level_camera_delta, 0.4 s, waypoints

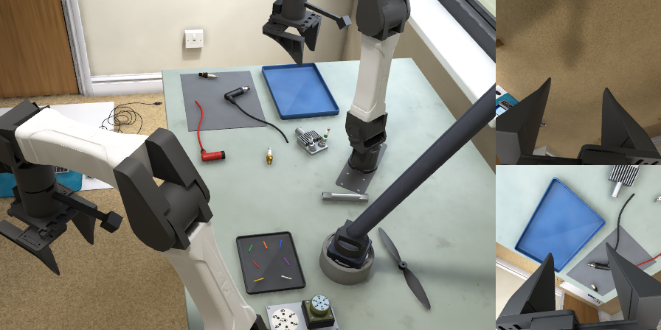R 182 686 1128, 2 100 -2, -47 0 -88, 75. L -251 735 543, 0 100 -4, -52 -3 -86, 75. Camera 855, 4 69 73, 100 -6 0

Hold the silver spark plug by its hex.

R497502501499505500487
